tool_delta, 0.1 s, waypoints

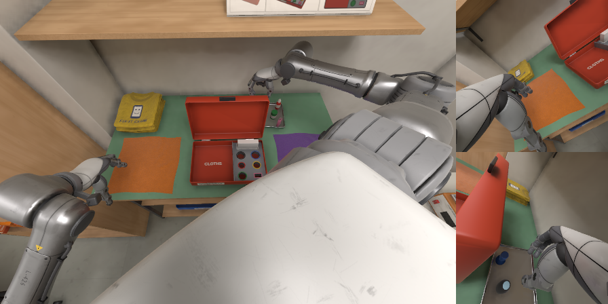R 144 558 622, 2 100 0, -87 1 49, 47, tips 13 19 134, 25 82 135, 7 83 135, -11 44 71. L -349 521 195, 0 100 0, 7 0 -100, 104, tips 9 10 133, 25 -112 135, 6 -113 135, -11 -113 131. Base. Head -40 60. Camera 711, 0 86 50, 100 0 0

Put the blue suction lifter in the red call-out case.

R512508506499500482501t500500500m500500500r500500499 L499500500 B500500500 E502499
